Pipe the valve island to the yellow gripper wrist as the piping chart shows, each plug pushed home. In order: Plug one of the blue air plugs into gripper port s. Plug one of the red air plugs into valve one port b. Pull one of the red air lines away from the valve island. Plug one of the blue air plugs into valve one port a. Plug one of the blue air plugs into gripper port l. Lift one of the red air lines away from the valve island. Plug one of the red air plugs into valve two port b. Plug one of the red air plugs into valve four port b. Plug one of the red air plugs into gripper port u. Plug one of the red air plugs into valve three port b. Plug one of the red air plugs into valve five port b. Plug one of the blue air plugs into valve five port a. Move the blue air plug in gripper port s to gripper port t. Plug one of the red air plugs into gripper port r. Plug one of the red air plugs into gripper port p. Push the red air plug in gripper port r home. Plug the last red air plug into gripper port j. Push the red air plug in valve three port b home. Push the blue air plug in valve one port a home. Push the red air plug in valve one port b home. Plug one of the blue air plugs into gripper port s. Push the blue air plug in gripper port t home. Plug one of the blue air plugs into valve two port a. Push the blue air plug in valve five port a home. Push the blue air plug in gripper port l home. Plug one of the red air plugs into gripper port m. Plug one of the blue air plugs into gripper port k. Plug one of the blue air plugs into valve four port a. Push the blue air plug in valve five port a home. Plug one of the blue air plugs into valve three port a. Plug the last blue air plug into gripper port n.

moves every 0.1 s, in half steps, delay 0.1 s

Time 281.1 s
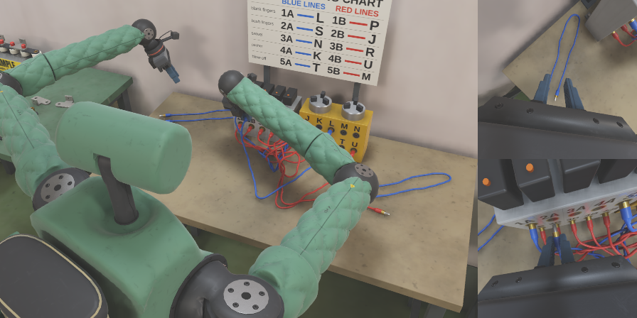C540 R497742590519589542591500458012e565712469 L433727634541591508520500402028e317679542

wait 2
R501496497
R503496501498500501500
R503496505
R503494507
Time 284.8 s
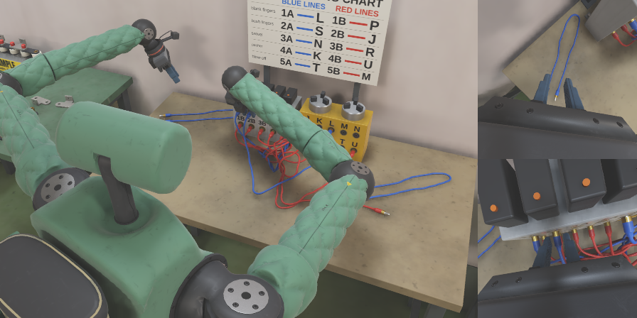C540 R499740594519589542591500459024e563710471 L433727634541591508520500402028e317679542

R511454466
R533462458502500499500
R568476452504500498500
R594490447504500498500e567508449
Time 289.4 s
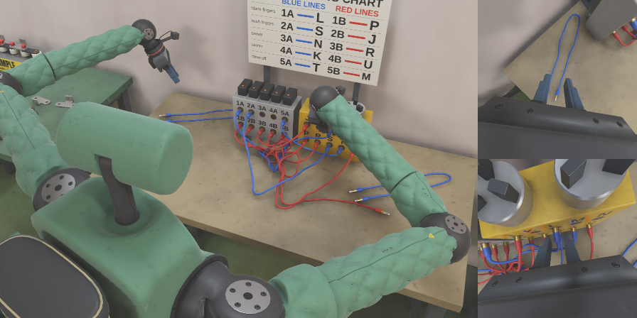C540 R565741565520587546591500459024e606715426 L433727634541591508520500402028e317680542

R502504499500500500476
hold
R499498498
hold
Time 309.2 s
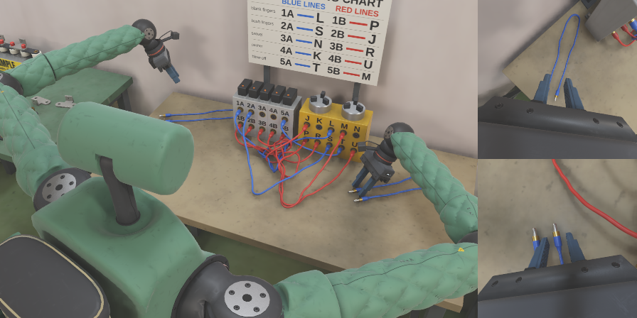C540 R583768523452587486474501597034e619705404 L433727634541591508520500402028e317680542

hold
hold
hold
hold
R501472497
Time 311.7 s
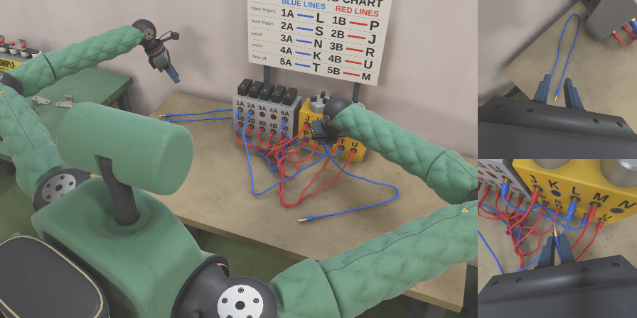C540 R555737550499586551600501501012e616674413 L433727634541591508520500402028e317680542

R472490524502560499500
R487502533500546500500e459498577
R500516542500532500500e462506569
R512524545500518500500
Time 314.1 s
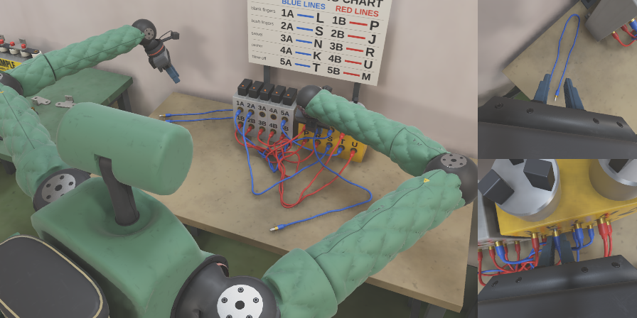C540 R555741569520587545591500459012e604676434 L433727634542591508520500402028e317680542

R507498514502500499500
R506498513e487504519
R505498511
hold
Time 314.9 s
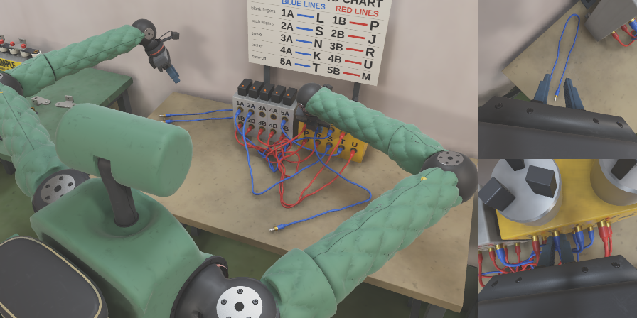C540 R556741570520587544591500459012e604675435 L433727634541591508520500402028e318680542

R500498500
hold
R500498500
hold
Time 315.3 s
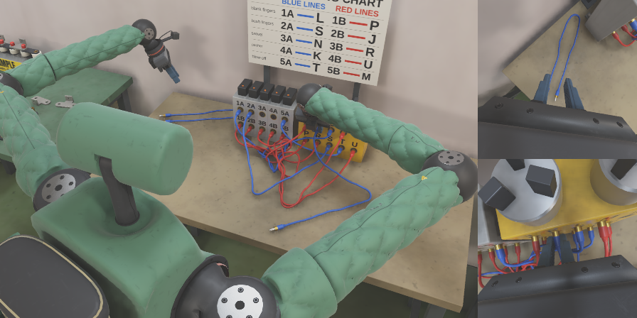C540 R556741570521587544591499459012e604675435 L433727634541591508520500402028e317680542

R500498500503500501500
R499498498
R498498496503498501500
hold
hold
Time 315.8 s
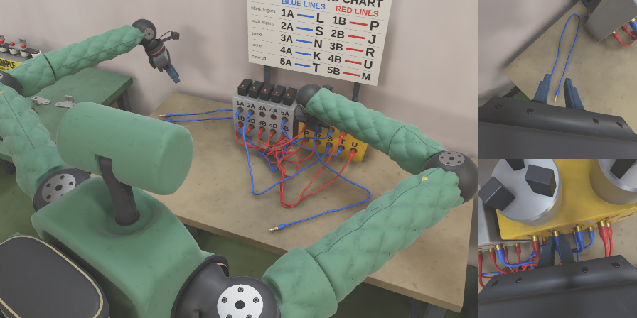C540 R556741570520587546591500459012e604675434 L433727634541591508520500402028e317680542

R498498496500500500515
hold
hold
hold
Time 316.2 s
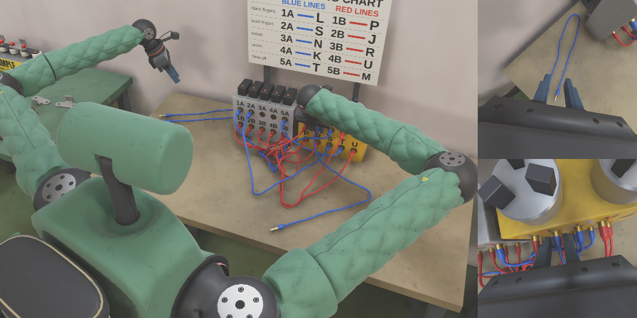C540 R555742570520587546591500459027e604675434 L433727634541591508520500402028e317680542

R500492496
R495472485
R489454472500498500507
R480450458500488500500
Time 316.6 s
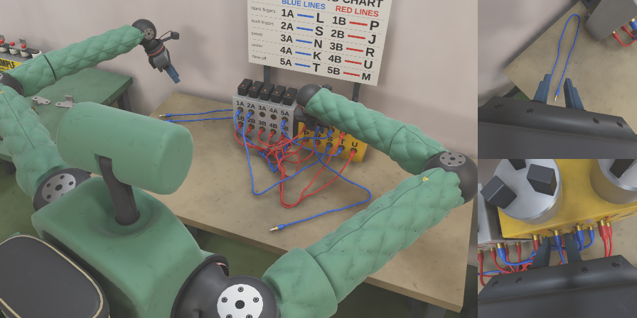C540 R555738568520587546591500459034e605673432 L433727634541591508520500402028e317680542

R476462449500474500500e516488473
R471482438501456502500e526502457
R468502433501442502500e534518444
R467516429500436500500e531530448
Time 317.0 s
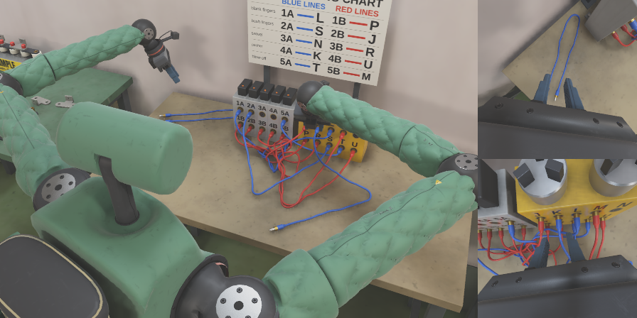C540 R548733556506586550599500487034e612672421 L433727634542591508520500402028e317680542

R467516429500436500500e529534449
R463516427501436502500e524532453
R463516427499436503500
R465516426498436501500
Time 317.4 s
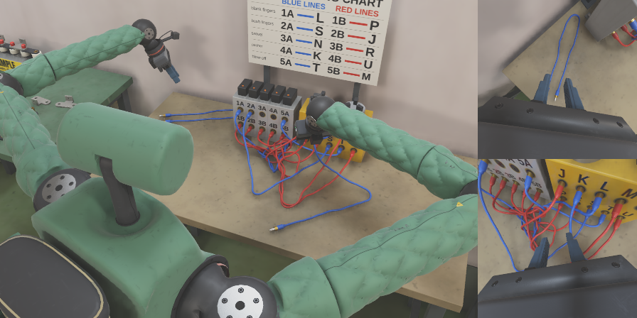C540 R542736543486586549596500527034e618676408 L433727634541591508520500402028e317680542

R467516425500436500500
R466516423501434502500
R468516422499436503500e510538475 Le513500509
R468518422499434503500e508538483
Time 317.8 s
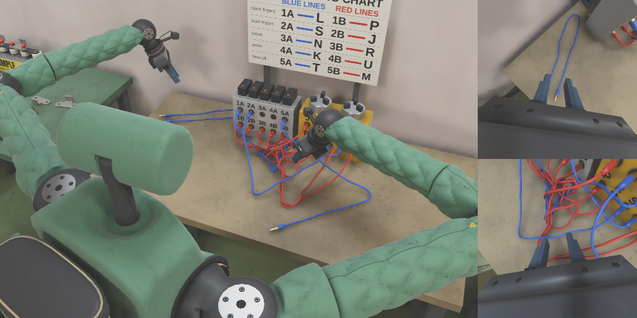C540 R535740528466586537574500567034e622683399 L433727634542591508520500402028e317680542

R468516422500436500500e505536487
R467518420498436501500e503540492
R470516421498436501500e501532497
R472514422498436501500
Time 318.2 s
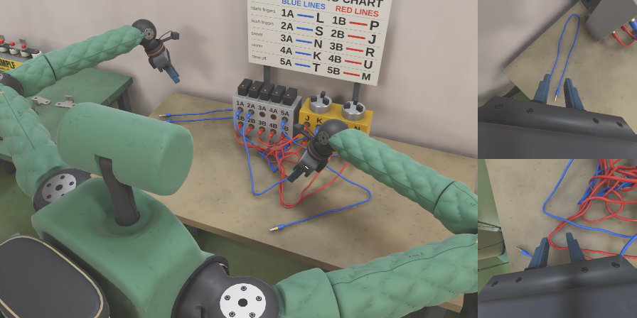C540 R529744512453586518536501593034e623689395 L433727634541591508520500402028e317680542

R473514420498436501500
R473516420498436501500
R474518422498436501500e493522519
R477522431500444500500e493520519
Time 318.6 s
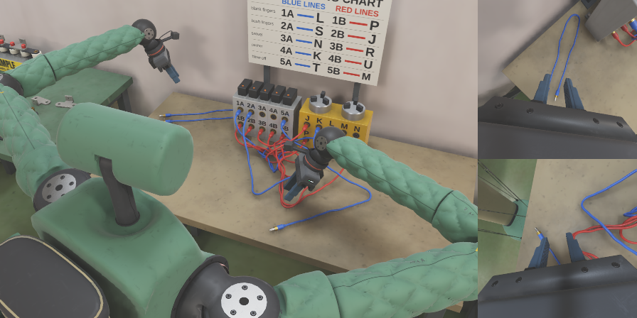C540 R523748496450586495491501600034e623694395 L433727634541591508520500402028e317680542

R483530444500456500500e494522516
R490540465498472501500e494524516
R497542484
R499528494
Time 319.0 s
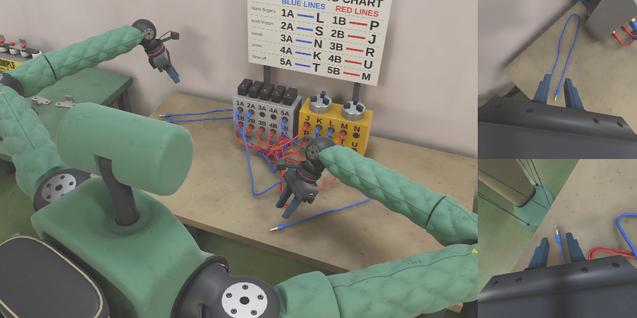C540 R520755486452586481464501593034e622698396 L433727634541591508520500402028e317680542

R500510496
R501500497
hold
hold
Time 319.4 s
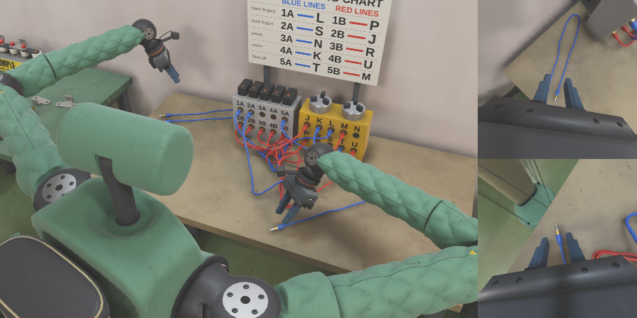C540 R520758486453586480464501593034e622699396 L433727634541591508520500402028e317680542

R499500498
R496514495502498499500
R492528493503498496500
R493528494503500496500
R496520495
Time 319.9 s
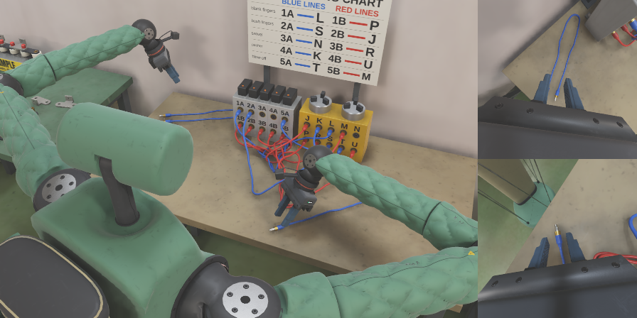C540 R519762486454587481463501593034e622701397 L433727634541591508520500402028e317680542

R498514496
R498514496
R499514498
R499514498
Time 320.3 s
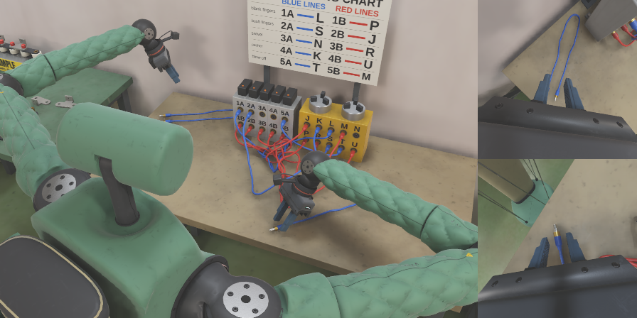C540 R518766485454587481464501593034e621703397 L433727634541591508520500402028e317680542

R499508498
R498504496
hold
R501498497502500499466
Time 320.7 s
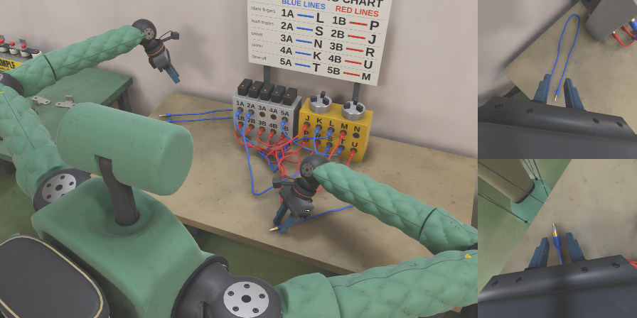C540 R518768485454587481464501593034e621704397 L433727634541591508520500402028e317680542

R501498497
hold
hold
hold
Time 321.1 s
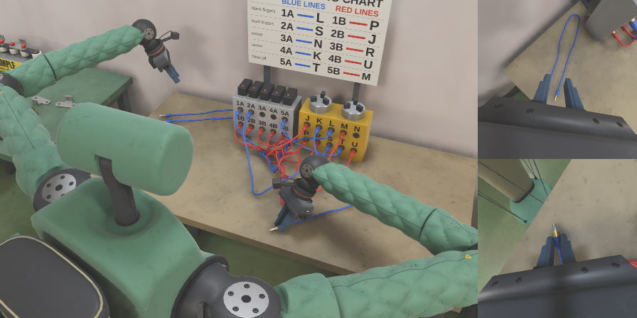C540 R518768485454587482464500593012e621704397 L433727634541591508520500402028e317680542

hold
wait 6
R504472498e501484506
R507448501500502500500e500472509
R505432515500512500500e503470505
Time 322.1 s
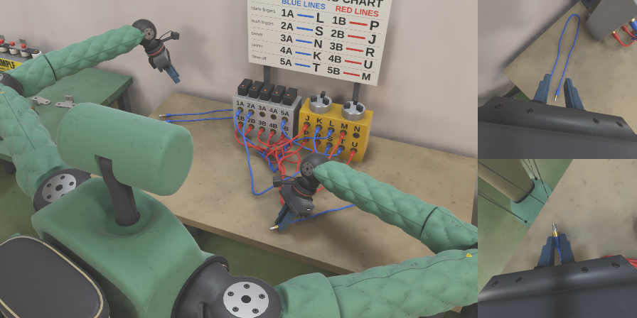C540 R519763486454587482464500593012e622701397 L433727634541591508520500402028e317680542

R499436531498526501500e499478512
R494448554500542500500e496480520
R491466570501554502500e491484528
R489478576501558502500
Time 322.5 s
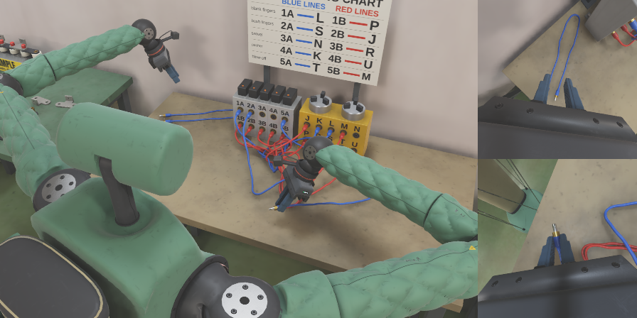C540 R518753496451587494491501600012e622695399 L433727634541591508520500402028e317681542

R489478580503562501500
R490480578502562499500
R491480575502560499500e487478539
R491478575502560499500e483470548
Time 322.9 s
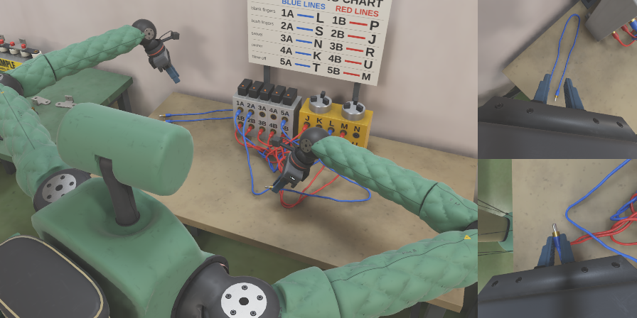C540 R516749513453587516534501594012e620691405 L433727634541591508520500402028e317680542

R492478577502560499500 Le513498509
R492480577500562500500
R494478576502562499500
R496484571502560499500
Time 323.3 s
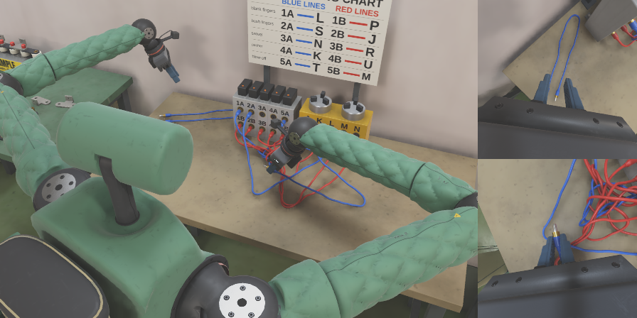C540 R514745530465587534571501570012e615683415 L433727634541591508520500402028e317680542

R496480572502560499500
R497478574502562499500
R496480572502560499500
R496480571500560500500e449484579
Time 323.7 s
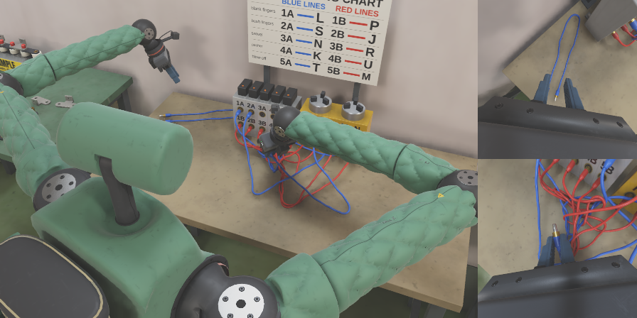C540 R513742546483587546594501534012e608679428 L433727634541591508520500402028e317680542

R496480571500560500500e445482581
R495478569502562499500
R497480568502560499500
R498482565501558497500
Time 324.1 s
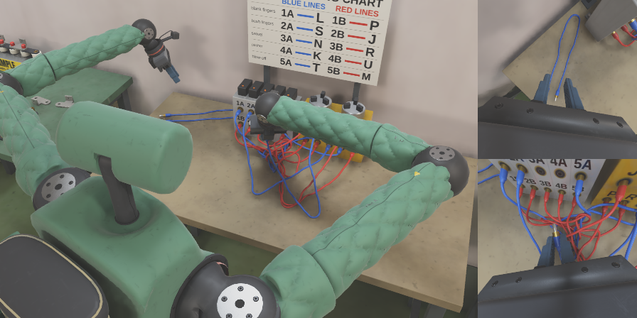C540 R512738561504587549600501491012e597675443 L433727634541591508520500402028e317680542

R500484566499556498500e427496581
R507498563500542500500e439502564
R514512558502526499500e450516552
R520520548e466524536
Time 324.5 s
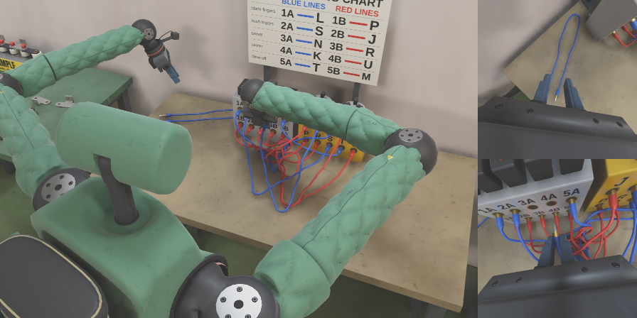C540 R514739576519587545592500460012e586674455 L433727634541591508520500402028e317680542

R520524537
R513516523500500500500
R503504507
R500496500
